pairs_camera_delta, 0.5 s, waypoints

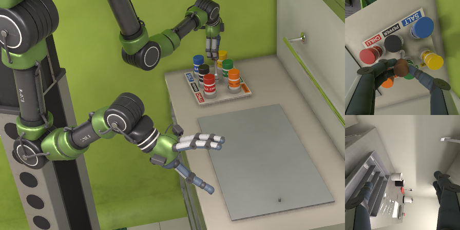R 90 117 1298, 93 30 -24, 9 -77 -63, 126, tips 0 -75 146, 12 74 147, -12 74 147. L 168 -243 2259, 9 82 56, 33 -56 76, 21, tips 0 19 143, 12 -19 146, -12 -19 145. Base. Camera 1246, -10 -82 -57

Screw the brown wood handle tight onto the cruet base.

R: position x=-1 y=+0 z=-1 rotation rx=+0.2 ry=-0.1 rz=-0.1 index index_x=+0 index_y=+0 index_z=+0 middle middle_x=+0 middle_y=+0 middle_z=+0 | L: position x=-2 y=-1 z=-1 rotation rx=-3.8 ry=-33.6 rz=-24.0 grip=+4 thumb thumb_x=+0 thumb_y=+2 thumb_z=+0 index index_x=+0 index_y=-3 index_z=+0 middle middle_x=+0 middle_y=-2 middle_z=+0 | base forward=+0 left=+0 turn_left=+0.0
